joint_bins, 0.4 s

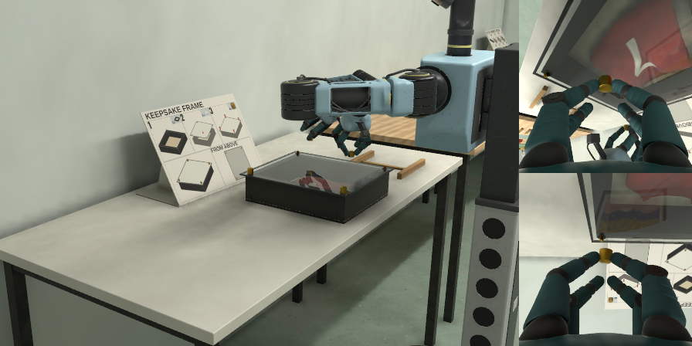R joints 62 33 -72 117 26 -88 -18, 538 -71 969, 71 2 -71, -4 100 -1, 12, tips 20 -14 132, 19 14 131, -19 10 131, -19 -10 131. L joints 88 43 -91 142 66 -75 -35, 338 31 967, 29 -30 -91, 72 69 0, 13, tips 19 14 131, 19 -15 130, -19 -26 131, -19 26 131. Torso joints 693. Base. Camera -462 1672 1446, 54 -79 -30, -82 -57 0

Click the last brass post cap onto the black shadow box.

130 132 130 112 138 153 106 0 128 128 128 128 128 128 128 128 128 128 128 128 126 84 126 116 122 119 145 0 128 128 128 128 128 128 128 128 128 128 128 128 128 128 128 128
